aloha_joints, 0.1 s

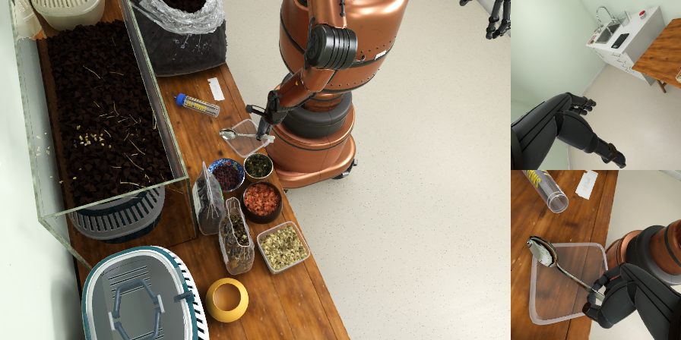R joints 14 90 -33 107 -13 -15 -146, 230 -359 9, 37 -45 -81, -75 37 -55, 0, tips 15 28 91, 16 42 92, 5 38 52, -8 36 47. L joints -38 18 0 101 -49 50 60, 462 -13 631, 0 0 -100, -100 0 0, 81, tips 13 10 103, 18 -89 104, 3 -89 105, -11 -90 102. Torso joints 314. Camera 929 -712 1180, -44 23 -87, 35 93 7
[-0.662, 0.318, -0.008, 1.761, -0.853, 0.878, 1.041, 1.00, 0.013, 0.010, 0.103, 0.018, -0.089, 0.104, 0.003, -0.089, 0.105, -0.011, -0.090, 0.102, 0.250, 1.577, -0.573, 1.863, -0.235, -0.270, -2.545, 0.00, 0.015, 0.028, 0.091, 0.016, 0.042, 0.092, 0.005, 0.038, 0.052, -0.008, 0.036, 0.047, 0.314]

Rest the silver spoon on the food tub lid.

[-0.662, 0.318, -0.008, 1.761, -0.853, 0.878, 1.040, 1.00, 0.013, 0.010, 0.103, 0.018, -0.089, 0.104, 0.003, -0.089, 0.105, -0.011, -0.090, 0.102, 0.250, 1.578, -0.573, 1.862, -0.235, -0.270, -2.545, 0.21, 0.014, 0.016, 0.091, 0.014, 0.060, 0.091, 0.005, 0.037, 0.057, -0.008, 0.035, 0.050, 0.314]
